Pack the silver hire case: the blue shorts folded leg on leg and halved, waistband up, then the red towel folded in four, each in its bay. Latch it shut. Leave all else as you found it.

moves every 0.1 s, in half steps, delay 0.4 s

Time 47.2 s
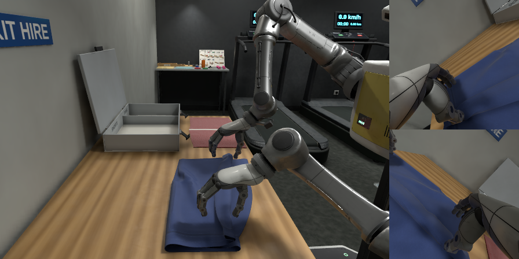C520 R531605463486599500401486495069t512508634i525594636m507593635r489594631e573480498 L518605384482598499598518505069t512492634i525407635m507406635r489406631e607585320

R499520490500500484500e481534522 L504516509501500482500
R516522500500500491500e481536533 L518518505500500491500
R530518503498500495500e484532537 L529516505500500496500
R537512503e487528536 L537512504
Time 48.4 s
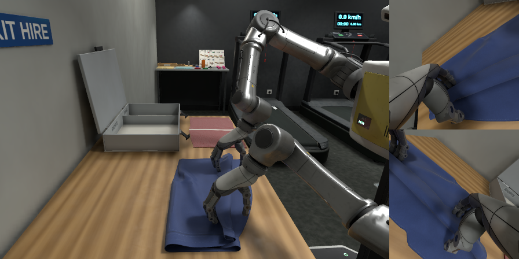C520 R537613455510599500401510495069t512508634i525594636m507593635r489594631e567492510 L527613390510600500599490505069t512492634i525406635m507406635r489406631e602585324

R542498503 L536498502e510500490
R542498503 L536498502e510498490
R542498503 L535498503
R542498503 L535498503
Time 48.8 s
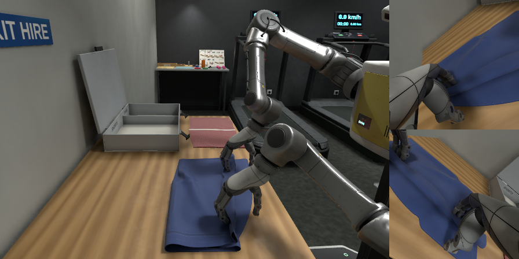C520 R546613456510599500401510495069t512508634i525594636m507593635r489594631e568491510 L534613390509600501599491505069t512492634i525406635m507406635r489406631e605586322

R542498503 L533498502
R540498502e499500486 L533496502
R539498504 L535494503
R541494505 L535494503
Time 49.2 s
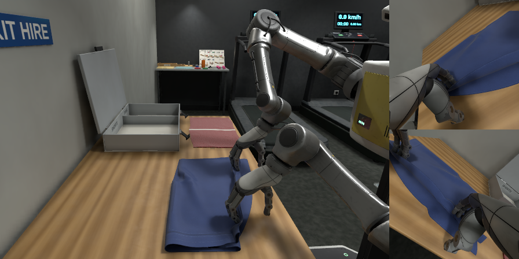C520 R554612456510599500401510495069t512508634i525594636m507593635r489594631e568491510 L542613391509600501599490505069t512492634i525406635m507406635r489406631e608587320

R537490503 L535490503
R531484501 L533482502
R522474501 L526472503m500501500
R514466503 L519466504
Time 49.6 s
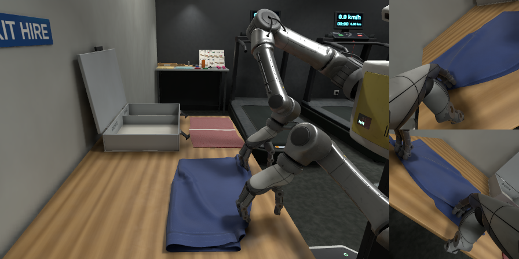C520 R563612457510599500401510495069t512508634i525594636m507593635r489594631e567491508 L549612391510600501599490505069t512492634i525406635m507406635r489406631e611588318

R510464503 L511462504
R505466503 L508464502
R503474502 L504472500e485476494
R503482499 L503482502e487472490
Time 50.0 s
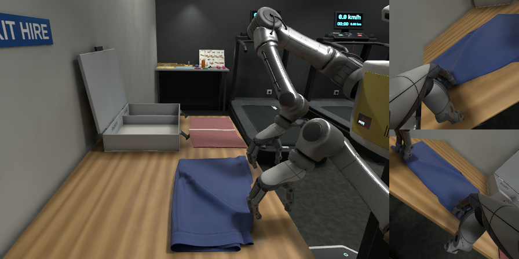C520 R570609457510599500401510495069t512508634i525594636m507593635r489594631e569488507 L556609391509600501599490505070t512492634i525406635m507406635r489406631e613588317

R502488501 L503490502e491482495
hold
hold
R502500501
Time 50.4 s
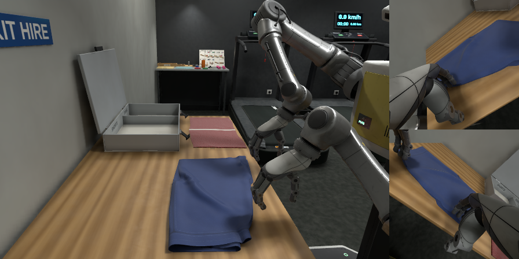C520 R571602457511599500401511495069t512508634i525594636m507593635r489594631e572482510 L557602391510600501599490505070t512492634i525406635m507406635r489406631e610584317

hold
L502498501
hold
R503500499
hold
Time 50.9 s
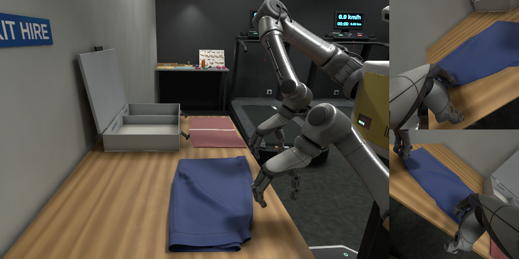C520 R571600457511599500401511495069t512508634i525594636m507593635r489594631e573481510 L558601391510599500599490505070t512492634i525406635m507406635r489406631e609582316

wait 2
B500498502
B498492508
B497484517
B496476525
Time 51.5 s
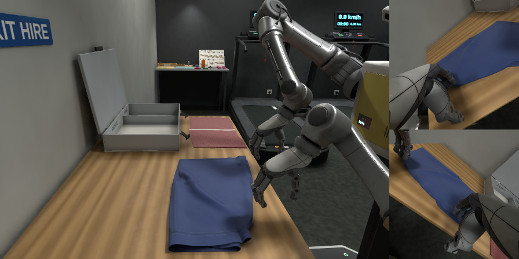C520 R571601457511599500401511495069t512508634i525594636m507593635r489594631e573481510 L558601391510599500599490505070t512492634i525406635m507406635r489406631e609582316

B495468533
B494461541
B493454549
B492447555
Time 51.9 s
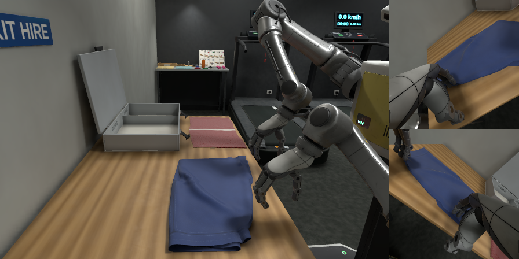C520 R571601457511599501401511492069t512508634i525594636m507593635r489594631e572481511 L559601391510599501599490508070t512492634i525406635m507406635r489406631e612582318

B492442561
B492438565
B491435568
B491433571
